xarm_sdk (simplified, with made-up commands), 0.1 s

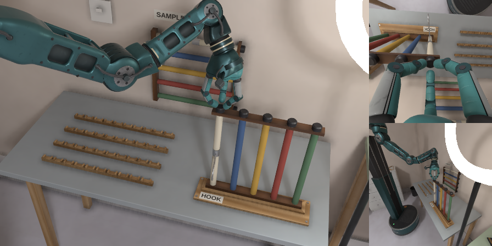R 618 -87 1078, -1 0 -100, -19 98 1, 17, tips 0 -17 151, 14 8 151, -14 8 151. Base. Camera -9 -744 1759, 47 61 -64, 80 -59 2
arm.set_servo_cartesian([618.3, -86.9, 1078.0, 179.7, -0.5, -169.2])
arm.set_gripper_position(96)
arm.move_thumb(0.0, -17.4, 151.1)
arm.move_index(14.0, 8.1, 150.8)
arm.move_middle(-14.2, 8.2, 150.9)
base.move(0.0, 0.0, 0.0)

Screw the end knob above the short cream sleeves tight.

arm.set_servo_cartesian([617.5, -87.3, 1077.9, 179.7, 0.0, -138.2])
arm.set_gripper_position(191)
arm.move_thumb(0.0, -25.4, 152.1)
arm.move_index(21.4, 12.2, 151.6)
arm.move_middle(-21.5, 12.2, 151.7)
base.move(-0.1, 0.0, 0.0)
